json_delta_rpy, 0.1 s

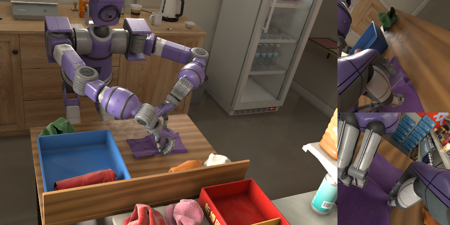R 587 170 20, 0 2 -100, 1 100 2, 0, tips 14 35 125, 19 49 125, 4 50 126, -13 47 122. L 489 174 52, 21 -1 -98, 1 100 0, 50, tips 15 -14 124, 21 -79 125, 4 -79 126, -12 -79 122. Base. Camera 1634 -404 927, -75 41 -52, 39 91 16

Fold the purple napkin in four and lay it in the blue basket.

{"right": {"position": {"x": 0.0, "y": 0.4, "z": 3.2}}}
